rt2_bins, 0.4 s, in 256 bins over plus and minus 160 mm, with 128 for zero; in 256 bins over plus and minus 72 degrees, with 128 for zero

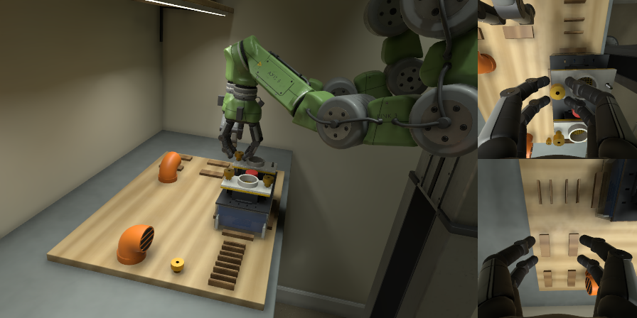R 454 -219 135, -1 1 -100, 0 100 1, 69, tips 18 -42 147, 18 43 146, -18 42 146, -18 -42 147. L 400 -62 156, -1 -1 -100, -100 5 1, 23, tips 19 19 147, 18 -20 147, -18 -20 147, -18 20 147. Base. Camera 277 735 473, 14 -91 -39, -98 -19 10

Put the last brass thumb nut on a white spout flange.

0 128 128 128 128 128 128 117 128 128 128 128 128 128 128 128 128 128 128 128 133 160 158 128 128 139 210 128 128 128 128 128 128 128 128 128 128 128 128 128 128 128
